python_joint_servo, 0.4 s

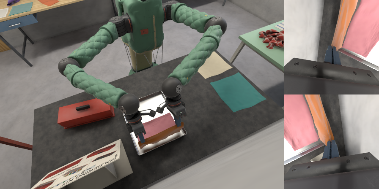R joints 98 52 -88 86 76 -72 -54, 978 -405 144, 53 0 -85, 85 0 53, 2. L joints 105 2 -99 66 77 -75 -23, 977 -208 144, 52 0 -85, -85 0 -52, 2. Torso joints 450. Base. Camera 1146 -420 805, -52 14 -84, 38 92 -8
right.servo_j([1.718, 0.911, -1.542, 1.500, 1.325, -1.252, -0.946])
right.gripper.move(0.002)
left.servo_j([1.827, 0.036, -1.719, 1.154, 1.350, -1.303, -0.397])
left.gripper.move(0.002)
torso.move(0.450)
base.move(0.000, 0.000, 0.000)

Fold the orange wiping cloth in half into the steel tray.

right.servo_j([1.698, 0.925, -1.546, 1.526, 1.307, -1.235, -0.928])
left.servo_j([1.818, 0.044, -1.739, 1.190, 1.327, -1.287, -0.362])
left.gripper.move(0.003)
